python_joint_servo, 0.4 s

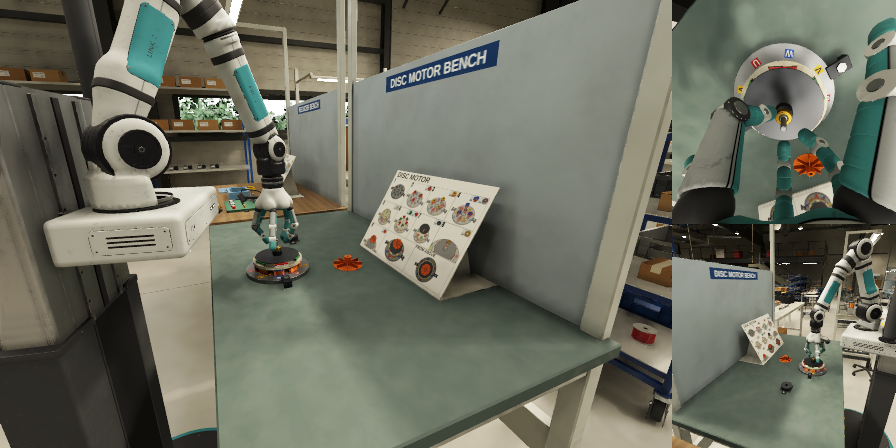R joints -41 14 140 -1 26 29, 314 220 103, 0 -1 -100, 97 24 0, 39, tips 0 -28 146, 112 -36 130, 16 22 146, -16 23 146, -113 -36 129. Torso joints 762. Base. Camera 334 -635 389, 17 94 -28, 98 -18 -1
arm.servo_j([-0.719, 0.247, 2.445, -0.024, 0.453, 0.503])
arm.gripper.move(0.039)
arm.move_thumb(0.000, -0.028, 0.146)
arm.move_index(0.112, -0.036, 0.130)
arm.move_middle(0.016, 0.022, 0.146)
arm.move_ring(-0.016, 0.023, 0.146)
arm.move_little(-0.113, -0.036, 0.129)
torso.move(0.762)
base.move(0.000, 0.000, 0.000)

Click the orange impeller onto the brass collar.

arm.servo_j([-0.640, 0.239, 2.315, -0.019, 0.590, 0.612])
arm.gripper.move(0.040)
arm.move_thumb(0.000, -0.029, 0.146)
arm.move_middle(0.017, 0.023, 0.146)
arm.move_ring(-0.017, 0.023, 0.146)
arm.move_little(-0.113, -0.036, 0.130)
